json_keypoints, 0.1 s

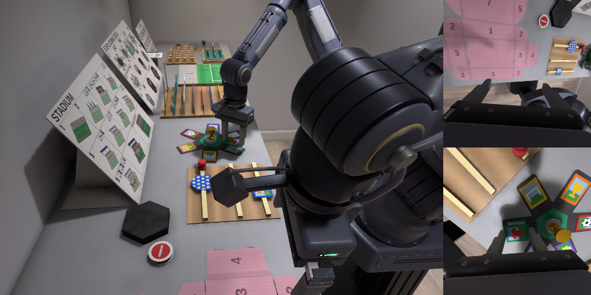R 392 -199 38, -1 0 -100, 81 -58 -1, 49. L 384 371 253, 0 -26 -97, 0 -97 26, 110. Base. Camera 491 612 567, -6 -82 -57, -100 7 1
{"right": {"points": [392.5, -199.9, 158.0, 363.6, -179.2, 38.3, 420.0, -219.7, 37.8]}, "left": {"points": [384.3, 402.6, 369.2, 383.5, 308.5, 270.4, 384.1, 433.9, 236.4]}, "base": [0.0, 0.0, 0.000]}

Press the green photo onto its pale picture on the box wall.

{"right": {"points": [392.1, -199.0, 156.5, 364.6, -179.1, 36.6, 418.8, -218.3, 36.3]}, "left": {"points": [383.8, 403.0, 369.6, 383.0, 308.8, 270.8, 383.7, 434.2, 236.7]}, "base": [0.1, -0.1, 0.000]}
